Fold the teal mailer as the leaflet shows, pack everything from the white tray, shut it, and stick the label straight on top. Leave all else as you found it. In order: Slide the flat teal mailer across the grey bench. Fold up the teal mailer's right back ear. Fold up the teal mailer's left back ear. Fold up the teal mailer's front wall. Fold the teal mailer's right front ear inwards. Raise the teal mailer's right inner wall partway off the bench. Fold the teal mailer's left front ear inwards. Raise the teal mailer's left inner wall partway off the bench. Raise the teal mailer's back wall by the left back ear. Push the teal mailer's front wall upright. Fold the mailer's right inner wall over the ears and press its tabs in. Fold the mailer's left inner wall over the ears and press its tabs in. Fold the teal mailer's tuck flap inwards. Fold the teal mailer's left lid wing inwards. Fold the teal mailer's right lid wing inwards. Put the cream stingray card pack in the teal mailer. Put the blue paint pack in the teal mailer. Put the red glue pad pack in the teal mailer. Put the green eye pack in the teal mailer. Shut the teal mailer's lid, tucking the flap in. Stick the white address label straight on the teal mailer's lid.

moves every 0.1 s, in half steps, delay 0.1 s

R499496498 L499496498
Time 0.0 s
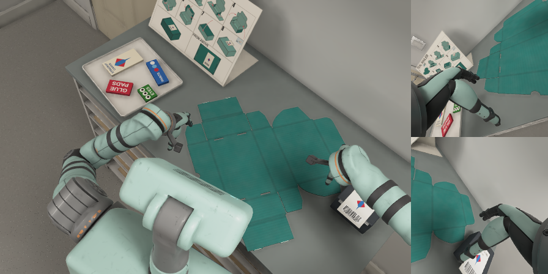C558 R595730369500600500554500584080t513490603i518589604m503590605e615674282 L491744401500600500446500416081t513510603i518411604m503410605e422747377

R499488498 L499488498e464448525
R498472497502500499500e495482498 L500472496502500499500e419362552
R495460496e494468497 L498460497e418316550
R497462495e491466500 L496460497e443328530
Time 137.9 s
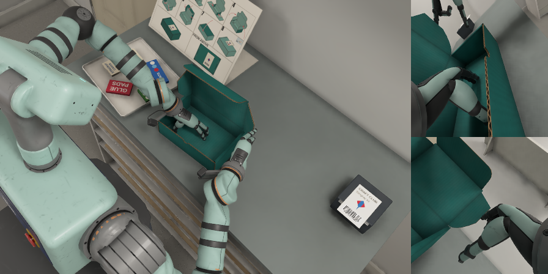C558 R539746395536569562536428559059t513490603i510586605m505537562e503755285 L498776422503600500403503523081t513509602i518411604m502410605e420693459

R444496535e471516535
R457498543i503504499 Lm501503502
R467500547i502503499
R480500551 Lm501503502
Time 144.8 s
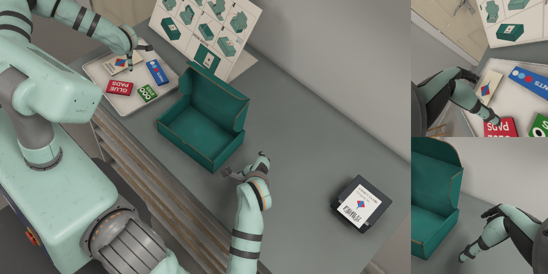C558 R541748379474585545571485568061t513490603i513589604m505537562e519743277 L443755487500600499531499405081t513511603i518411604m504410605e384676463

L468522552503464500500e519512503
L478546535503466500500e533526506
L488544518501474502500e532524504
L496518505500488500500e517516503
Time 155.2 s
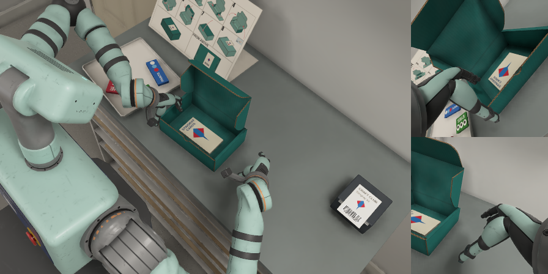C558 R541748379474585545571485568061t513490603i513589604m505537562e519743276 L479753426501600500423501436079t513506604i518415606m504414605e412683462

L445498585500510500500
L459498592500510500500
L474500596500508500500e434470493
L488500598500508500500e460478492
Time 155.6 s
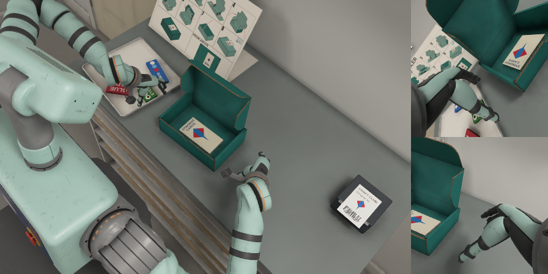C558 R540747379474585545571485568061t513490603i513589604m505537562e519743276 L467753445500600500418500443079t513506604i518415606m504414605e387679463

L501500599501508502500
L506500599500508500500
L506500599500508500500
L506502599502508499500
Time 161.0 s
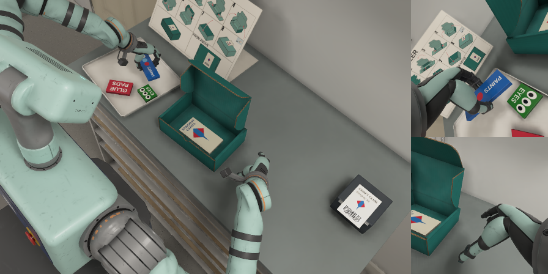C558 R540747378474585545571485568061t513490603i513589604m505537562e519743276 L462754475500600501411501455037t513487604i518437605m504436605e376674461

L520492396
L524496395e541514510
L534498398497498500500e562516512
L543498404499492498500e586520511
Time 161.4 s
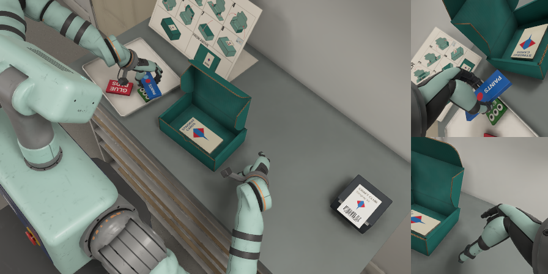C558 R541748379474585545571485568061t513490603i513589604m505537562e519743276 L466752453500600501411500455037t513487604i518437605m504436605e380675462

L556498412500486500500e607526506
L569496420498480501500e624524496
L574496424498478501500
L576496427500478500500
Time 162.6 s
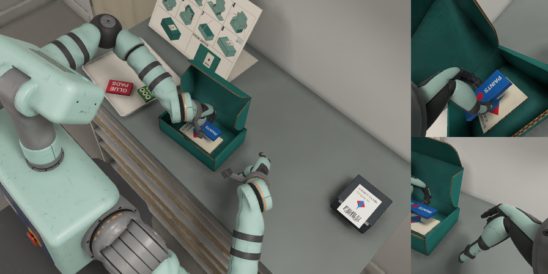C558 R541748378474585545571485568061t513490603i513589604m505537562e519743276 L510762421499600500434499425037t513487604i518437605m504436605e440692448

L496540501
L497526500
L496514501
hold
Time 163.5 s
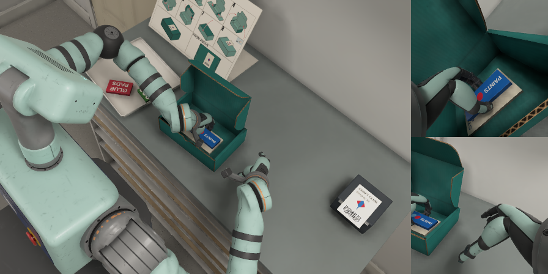C558 R541748378474585545571485568061t513490603i513589604m505537562e519743276 L510773421500600500434500425037t513487604i518437605m504436605e440698446

hold
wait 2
Lt500495500i499504500m500502500
Lt501500500i500501500m500501500
Lt500501500i500499500m500499500
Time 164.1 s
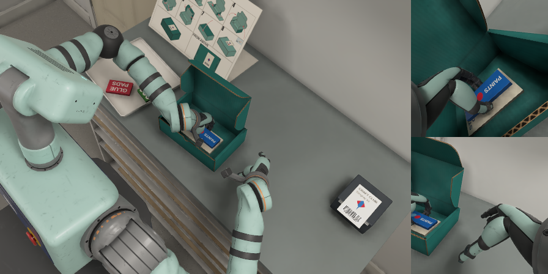C558 R541748378474585545571485568061t513490603i513589604m505537562e519743276 L510773421500600500434500425038t513487604i518437605m504436605e440698447

Lt500501500i500498500m500498500
Lt500501500i500497500m500497500
Lt500502500i500497500m500497500
Lt500508500i500491500m500492500
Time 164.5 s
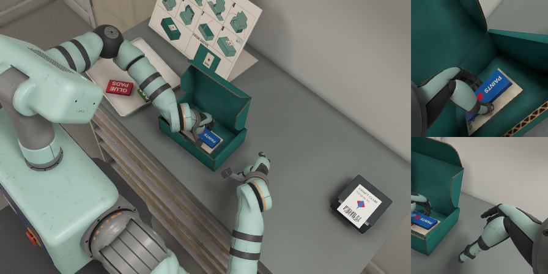C558 R541748378474585545571485568061t513490603i513589604m505537562e519743276 L510773421500600500434500425042t513489604i518435606m504434605e440698447

Lt500513500i500486500m500487500
Lt500513500i500486500m500486500
Lt500508500
hold
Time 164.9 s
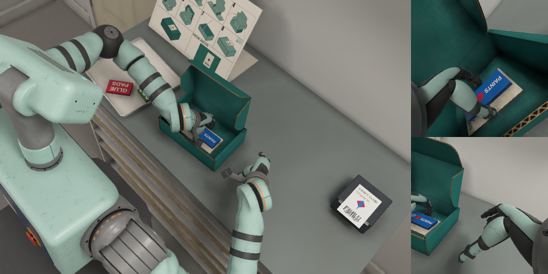C558 R541748378474585545571485568061t513490603i513589604m505537562e519743276 L510772421500600500434500425066t513500605i518421606m504422605e440698447

hold
L498472501
L498428501
L482410485500496500500
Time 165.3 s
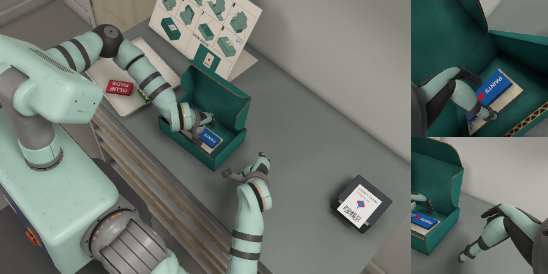C558 R541748378474585545571485568061t513490603i513589604m505537562e519743276 L510770421500600500434500425074t513504604i518418606m504418605e440697447

L456424458500492500500e503444505
L433448464500490500500
L416468498500488500500
L409482534500488503500
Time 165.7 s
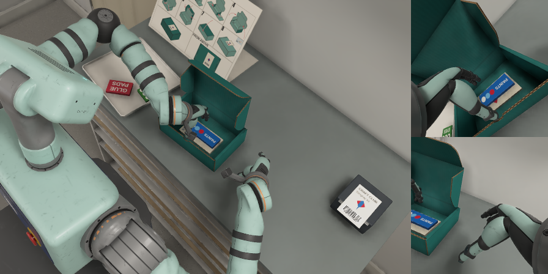C558 R541748378474585545571485568061t513490603i513589604m505537562e519743276 L501755416501600500437501422074t513504604i518418606m504418605e439685450

L410494556500488503500
L413500564500488500500
L413502568501488502500
L418500572501488502500
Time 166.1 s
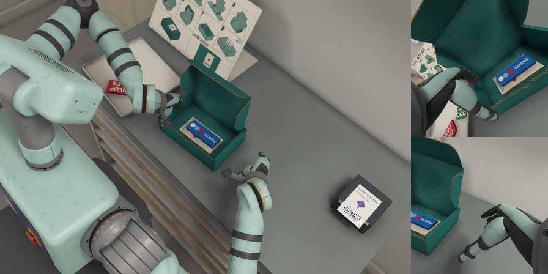C558 R541748379474585545571485568061t513490603i513589604m505537562e519743276 L482753426501600500444500417074t513504604i518418606m504418605e422681458

L425500574498484501500
L426500576501482502500
L426500576501482502500e410480504
L425500574500480500500
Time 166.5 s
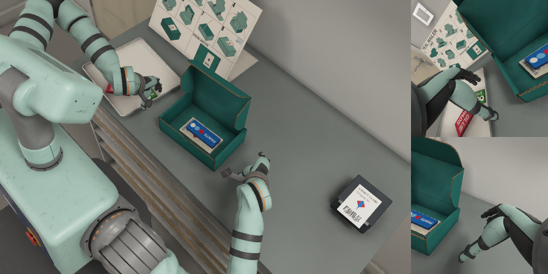C558 R541748379474585545571485568061t513490603i513589604m505537562e519743276 L465753443500600500454500411074t513504604i518418606m504418605e400679464

L423500571500480500500
L419504569501480502500
L421504568501482502500
L429520559501480502500
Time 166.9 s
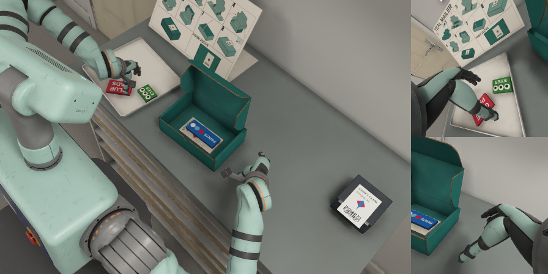C558 R541748379474585545571485568061t513490603i513589604m505537562e519743276 L448754459500600500468500405074t513504604i518418606m504418605e379675462

L444550546501478502500
L466552529502482499500
L486524512
hold
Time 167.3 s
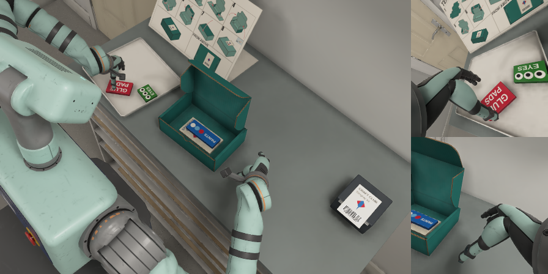C558 R540747379474585545571485568061t513490603i513589604m505537562e519743276 L436763470500600500482500402074t513504604i518418606m504418605e371677460

hold
L499496496
L499506496
L501520494
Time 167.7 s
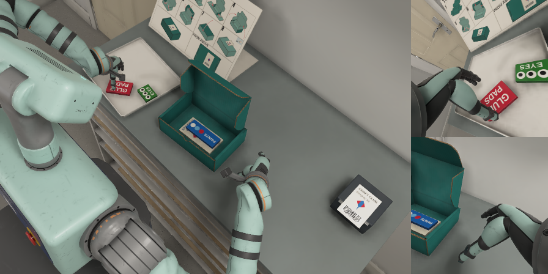C558 R541747379474585545571485568061t513490603i513589604m505537562e519743276 L436763470500600500483500401074t513504604i518418606m504418605e371678460

L499528496500498503500e520514508
L499530496e520514508
L499530496
L498532497
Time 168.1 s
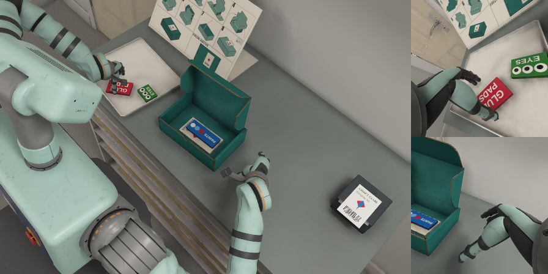C558 R541748379474585545571485568061t513490603i513589604m505537562e519743276 L436770470499600500484500401074t513504604i518418606m504418605e374681461

L499524498
hold
L499500498
L499498498m500501500
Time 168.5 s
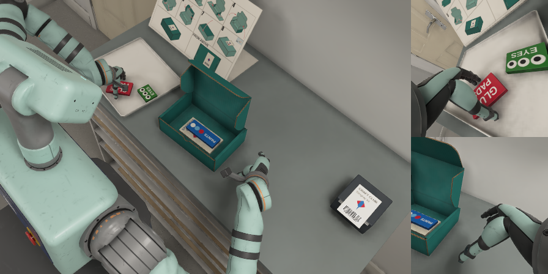C558 R540747379474585545571485568061t513490603i513589604m505537562e519743276 L436775470499600500484500401074t513504604i518418606m504418605e376684462

hold
Lt500495500i500504500m500506500
hold
Lt500495500i500504500m500506501
Lt500495500i500504500m500506501
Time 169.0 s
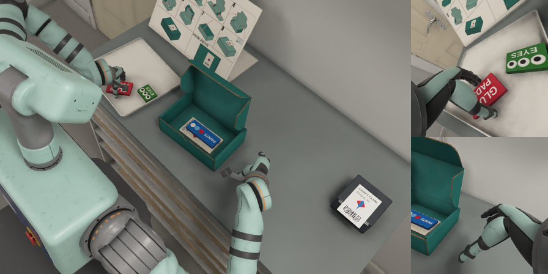C558 R541748379474585545571485568061t513490603i513589604m505537562e519743276 L436775470499600500484500401066t513500605i518421606m504422605e376685462

Lt500495500m500505500
Lt500495500i500504500m500505500
Lt500496500i500504500m500505500
Lt500496500m500505500
Lt500496500i500504500m500505500
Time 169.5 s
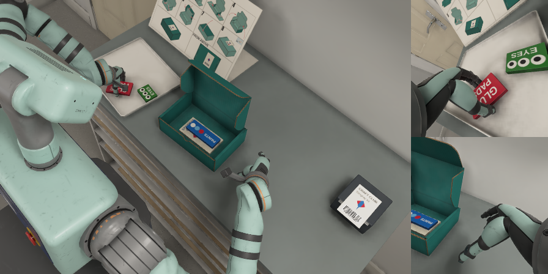C558 R541748379474585545571485568061t513490603i513589604m505537562e519743276 L436775470499600500484500401055t513494605i518426606m504427605e376684462

Lt499500500i500504500m500502500
Li500504500m499500500
Li500499500
Lt500495500i500501500m500502500
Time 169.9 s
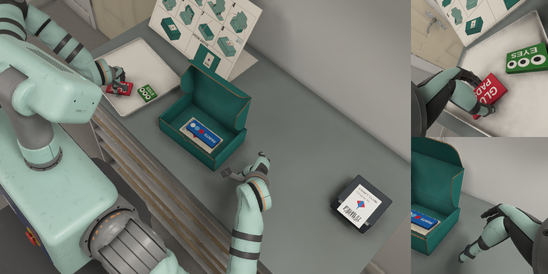C558 R541748379474585545571485568061t513490603i513589604m505537562e519743276 L436775470499600500484500401052t513493605i518429606m504429605e376684462

Lt501490500i500504500m500503500
Lt501488499i500506499m500504499
hold
Lt501489499i499507500m500506500
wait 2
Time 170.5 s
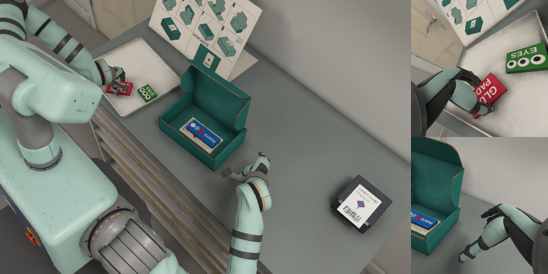C558 R541748379474585545571485568061t513490603i513589604m505537562e519743276 L436775469499600500484500401049t513491605i518430605m503429605e376684462

hold
hold
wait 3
L499476498
L499450498
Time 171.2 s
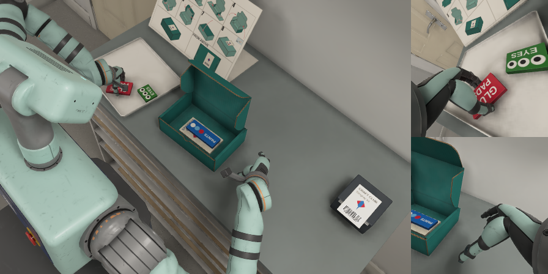C558 R541748379474585545571485568061t513490603i513589604m505537562e519743276 L436775470499600500484500401048t513491605i517430606m503430605e376684462

L502426496500506500500
L508410490500514500500
L527418472499518498500t499489499i500507499m501505499
Re501500502 L550436453500518500500e525476504
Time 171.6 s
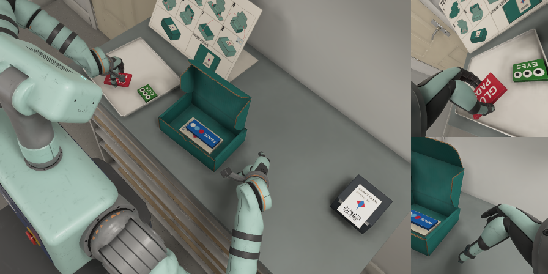C558 R541747379474585545571485568061t513490603i513589604m505537562e519743276 L437760469499600500479500402048t513491605i517430606m503430606e370676460

L566464441500518500500e560494516
L575486436500516500500e584510519
L577496432500516500500
L575498430500516500500
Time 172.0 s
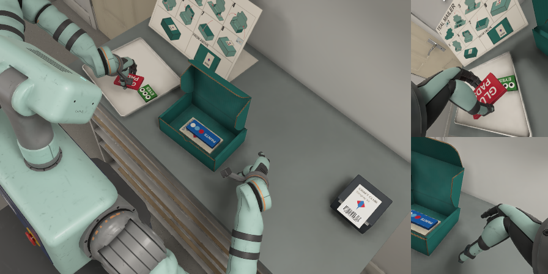C558 R541748379474585545571485568061t513490603i513589604m505537562e519743276 L450752457500600500466500406048t512491605i517430605m504430606e381674462

L573498430499514498500
L572496428499514498500
L572498428500514500500e603512487
L573498430500514500500e601508480
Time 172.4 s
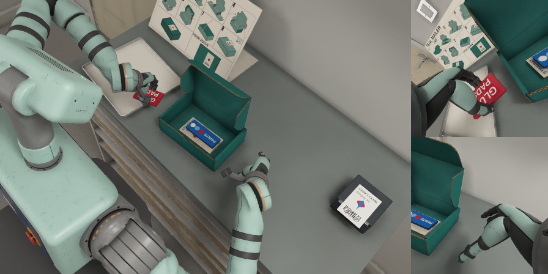C558 R541748379474585545571485568061t513490603i513589604m505537562e519743276 L467752441499600500455500410048t512491605i517430605m504430606e403678463

L572498428499512498500e595506475
L572498428499512498500e590508469
L573496430500514500500e586514459
L573496434499514498500e575516460
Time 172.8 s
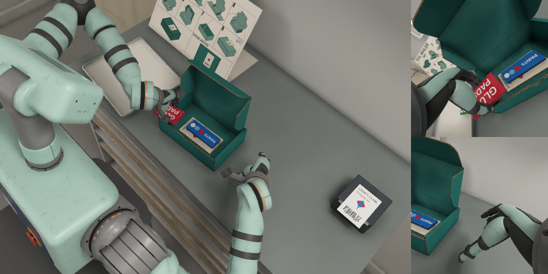C558 R541748379474585545571485568061t513490603i513589604m505537562e519743276 L484752425499600500447500415048t512491605i517430605m504430606e425680457

L583496451499512498500
L591498470499512498500
L595502492500514497500
L589510508500514497500
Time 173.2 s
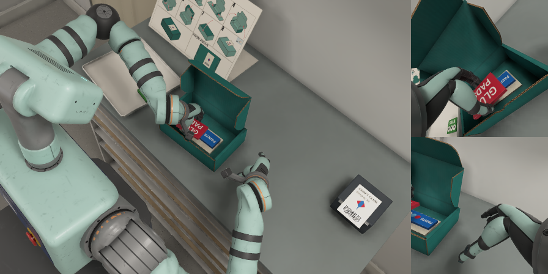C558 R541748378474585545571485568061t513490603i513589604m505537562e519743276 L503752414499600500439499421048t512491605i517430605m504430606e441683448

L558536510t501489499i500506500
L523560506
L503560505
L496548505
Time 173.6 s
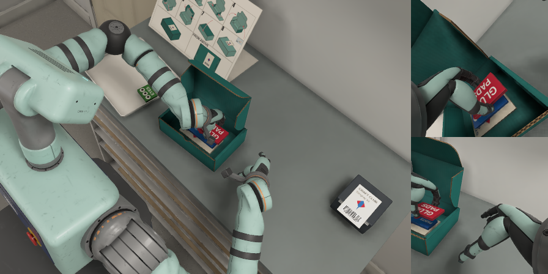C558 R541748378474585545571485568061t513490603i513589604m505537562e519743276 L517760415499600500434499425048t513491605i518430605m504430606e447692442

L495538503
L496526501
L497512500
hold
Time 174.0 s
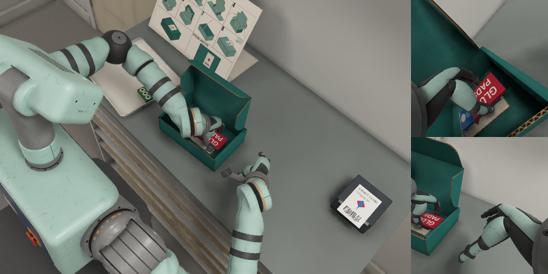C558 R541748378474585545571485568061t513490603i513589604m505537562e519743276 L517769415499600500434500425048t513491605i518430605m504430606e446698441

hold
Lt501491499i500505500m500503499
Lt500497500i500502500m500501500
Lt500501500i500499500m500499500
Lt500501500i500499500m500499500
Lt500502500i500498500m500498500
L497498500500502500500t500502500i500497500m500498500
Lt500506500i500494500m500495500
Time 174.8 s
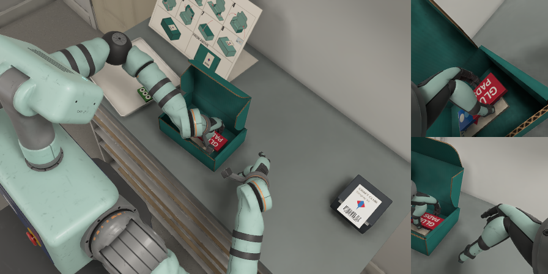C558 R541748378474585545571485568061t513490603i513589604m505537562e519743276 L517770415500600500434500425052t513493604i518428605m504428605e446699441

Lt500510500i500490500m500490500
hold
hold
L496490501
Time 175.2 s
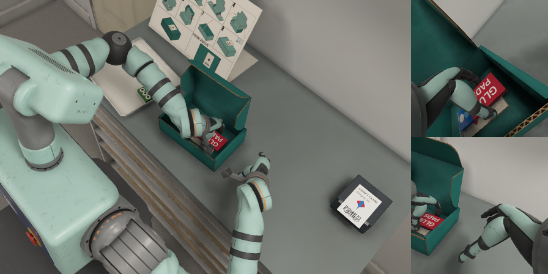C558 R541748378474585545571485568061t513490603i513589604m505537562e519743276 L517770415500600500433500425070t513502605i518419606m504420605e446699441

L492456496
L485424486e498448511
L461424469500504500500e495442513
L435440460500506500500
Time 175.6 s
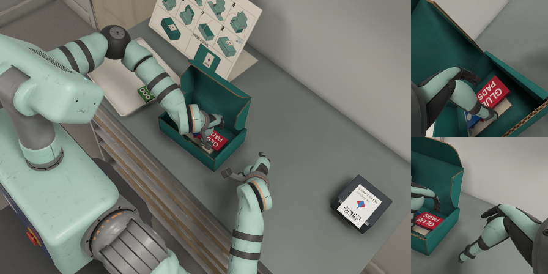C558 R541748379474585545571485568061t513490603i513589604m505537562e519743276 L515761414500600500433500425074t513504604i518418606m504418605e446693443

L421464492498506501500
L414482534500506503500
L411494558500506503500
L412500566498506501500
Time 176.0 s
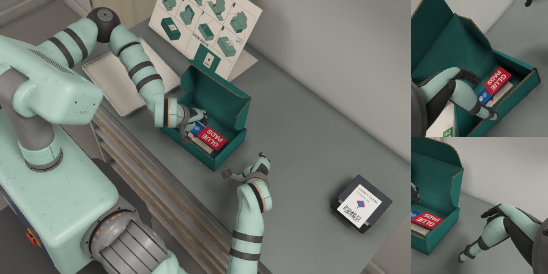C558 R541748378474585546571485568061t513490603i513589604m505537562e519743276 L500753412500600500430500429074t513504604i518418606m504418605e437685450

L414500565500506500500
L417500566501506502500
L422500570501506502500
L429500577501506502500e384482520
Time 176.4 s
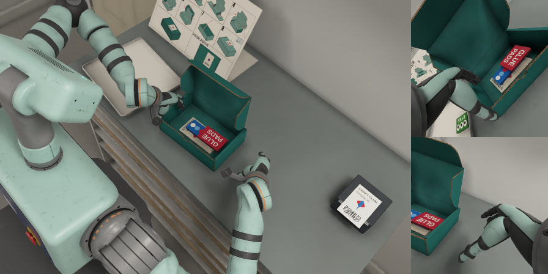C558 R541748379474585545571485568061t513490603i513589604m505537562e519743276 L481753427500600500426500432074t513504604i518418606m504418605e414684461

L440500586500508503500e389476509
L452498592500508500500e404472499
L456502594500508500500
L460510589500508500500
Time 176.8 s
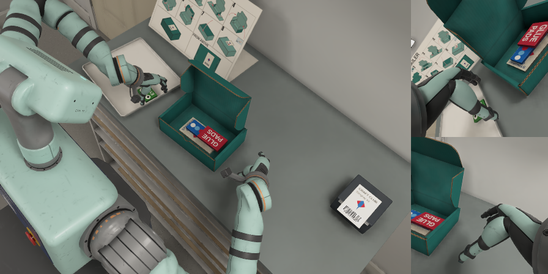C558 R540748379474585545571485568061t513490603i513589604m505537562e519743276 L468753446500600500423500437074t513504604i518418606m504418605e389679464

L469538571500508500500
L477560550500510500500
L488542525
L496512505
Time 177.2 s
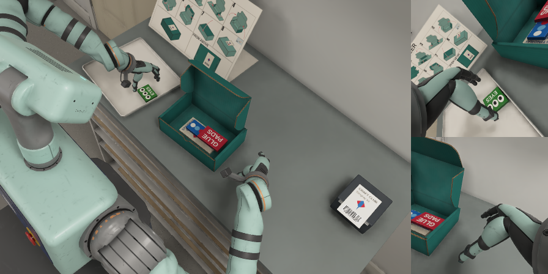C558 R540747379474585545571485568061t513490603i513589604m505537562e519743276 L461762463500600499418499442074t513504604i518418606m504418605e379680462

hold
hold
hold
hold
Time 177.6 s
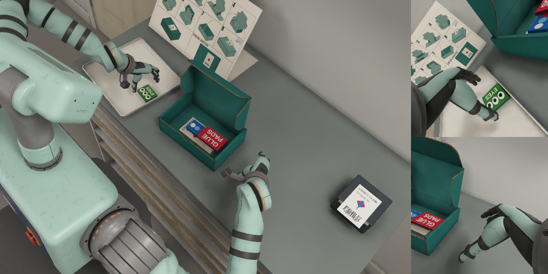C558 R541748379474585545571485568061t513490603i513589604m505537562e519743276 L460764463500600500418500443074t513504604i518418606m504418605e378681462

L502496499
hold
L500496497
hold
hold
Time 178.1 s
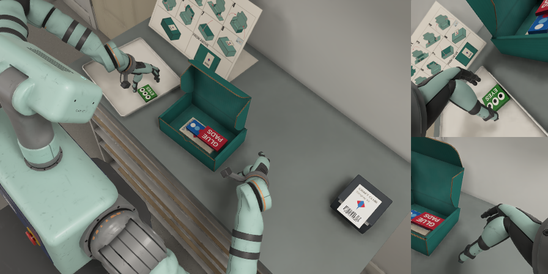C558 R541748379474585545571485568061t513490603i513589604m505537562e519743276 L461763463500600500418500443074t513504604i518418606m504418605e379681462

L498514497500498500500
L498528497502494499500t500495501i500503501m500502500
L499532498t500499500i500501500m500501500
L499532498500498500500t500496501i500502500
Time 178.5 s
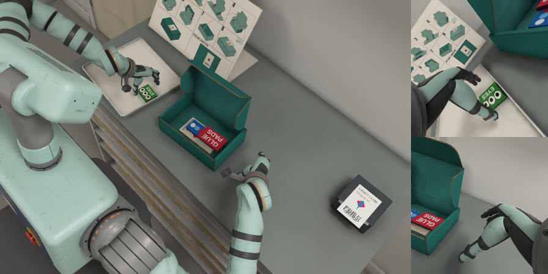C558 R541748379474585545571485568061t513490603i513589604m505537562e519743276 L461768463500600500419500441071t513502605i518419606m504419605e380683463

L498532497t500493501i500504500m500502500
L498528497t500501500i500499500m499500500
L499516498t500503499
L499504498m500499500
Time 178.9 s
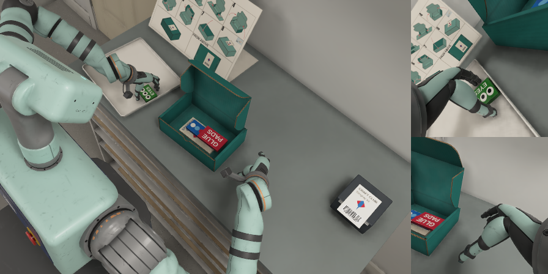C558 R541748379474585545571485568061t513490603i513589604m505537562e519743276 L461775463500600500420500440067t513499605i518420606m503420605e381689463

hold
hold
Lt500498500i500501499m500503500
Lt500495500i500503499m500505500
Lt500495500i500504500m500506501
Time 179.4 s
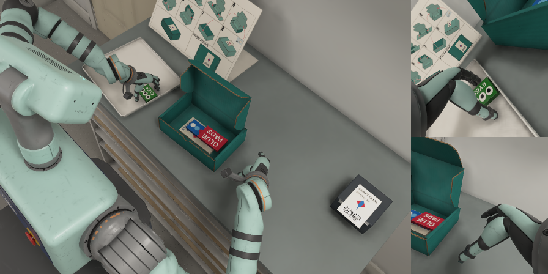C558 R541748379474585545571485568061t513490603i513589604m505537562e519743276 L461775463500600500420500440070t513502605i518419606m503420605e381689463

Lt500495500i500506500
Lt500495500i500506500m500505500
Lt500495500i500505500m500505500
Lt500496500i500505500m500505500
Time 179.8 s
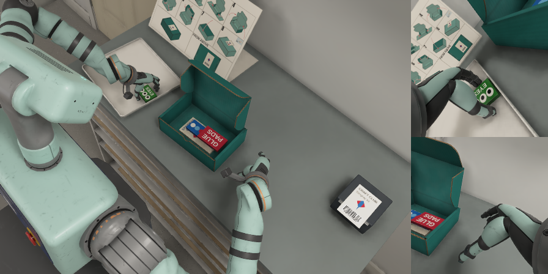C558 R541748379474585545571485568061t513490603i513589604m505537562e519743276 L461775463500600500420501440059t513496605i518426605m503423605e381689463

Lt500495500i500506500m500505500
Lm500505500
Lt500495500i500505500m500505500
Li500505500m500505500
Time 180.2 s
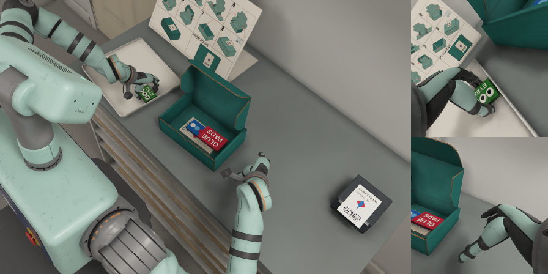C558 R541748379474585545571485568061t513490603i513589604m505537562e519743276 L461775463500600500420500440050t513492604i518431605m503428605e381689463

Lt500495500i500505500m500505500
Li500505500m500505500
Lt500501500i499500500m500505500
Lt500498500i500501500m500499500
